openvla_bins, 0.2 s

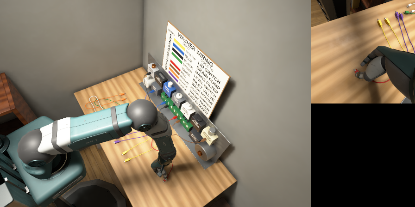R 36 385 1096, 33 83 44, -70 -10 71, 13, tips 15 27 125, 15 67 126, 7 43 74. Base. Camera 1134, 7 -59 -80

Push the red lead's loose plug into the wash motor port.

129 122 119 125 147 142 39 128 128 128 128 128 128 128 128 128 128 128 128
